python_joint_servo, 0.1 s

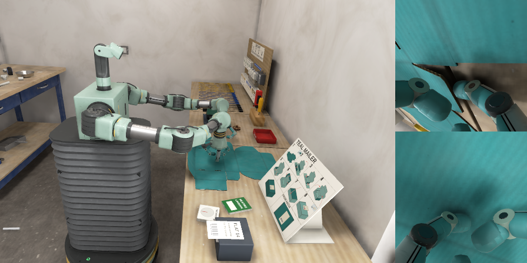R joints 83 12 -83 68 -130 107 112, 588 -25 14, 1 9 -100, 1 100 9, 11, tips 0 3 144, 17 10 109, -17 9 109. L joints 70 30 -55 53 -117 97 87, 657 191 11, 12 -58 -81, -15 79 -59, 10, tips 0 -1 146, 16 -9 108, -16 -9 108. Torso joints 254. Base. Camera 421 -1215 721, 4 91 -42, 100 -2 6
right.servo_j([1.454, 0.202, -1.447, 1.182, -2.267, 1.863, 1.955])
right.gripper.move(0.011)
right.move_thumb(0.000, 0.003, 0.144)
right.move_index(0.017, 0.010, 0.109)
right.move_middle(-0.017, 0.009, 0.109)
left.servo_j([1.215, 0.518, -0.961, 0.928, -2.036, 1.695, 1.517])
left.gripper.move(0.010)
left.move_thumb(0.000, -0.001, 0.146)
left.move_index(0.016, -0.009, 0.108)
left.move_middle(-0.016, -0.009, 0.108)
torso.move(0.254)
base.move(0.000, 0.000, 0.000)

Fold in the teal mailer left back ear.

right.servo_j([1.427, 0.197, -1.464, 1.163, -2.279, 1.847, 1.952])
right.gripper.move(0.034)
right.move_thumb(0.000, -0.036, 0.157)
right.move_middle(-0.016, 0.009, 0.109)
left.servo_j([1.219, 0.508, -0.963, 0.912, -2.036, 1.695, 1.513])
left.move_thumb(0.000, 0.000, 0.147)
left.move_middle(-0.016, -0.010, 0.108)
base.move(0.000, 0.000, -0.001)
